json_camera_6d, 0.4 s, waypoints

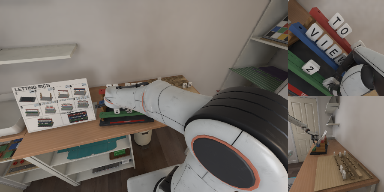R -100 79 758, 19 66 73, -7 -73 68, 2, tips 21 49 176, 23 82 178, 9 63 92, -15 60 81, -31 59 74. Base. Camera 677, 0 -75 -66
{"arm": {"position": [-0.100, 0.079, 0.758], "rotation": [-0.978, 0.184, 0.095, -0.071, -0.730, 0.679], "gripper": 0.002, "thumb": [0.021, 0.049, 0.176], "index": [0.023, 0.082, 0.178], "middle": [0.009, 0.063, 0.092], "ring": [-0.015, 0.060, 0.081], "little": [-0.031, 0.059, 0.074]}, "base": [0.000, 0.000, 0.000]}

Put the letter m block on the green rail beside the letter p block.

{"arm": {"position": [-0.098, 0.048, 0.728], "rotation": [-0.978, 0.184, 0.095, -0.071, -0.730, 0.679], "gripper": 0.005, "thumb": [0.021, 0.048, 0.176], "index": [0.022, 0.085, 0.178], "middle": [0.009, 0.063, 0.095], "ring": [-0.015, 0.058, 0.087], "little": [-0.030, 0.057, 0.079]}, "base": [0.000, 0.000, 0.000]}
